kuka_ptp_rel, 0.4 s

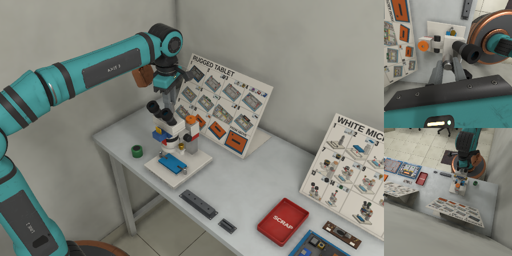R joints -3 -10 100 1 90 -113, 558 34 296, 1 1 -100, -90 -44 -1, 25. Base. Camera 28 -745 934, 49 61 -62, 77 -64 -3

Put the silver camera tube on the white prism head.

PTP_REL {A1 -0.09, A2 0.00, A3 0.20, A4 0.00, A5 -0.20, A6 0.09}
GRIP(20.2)
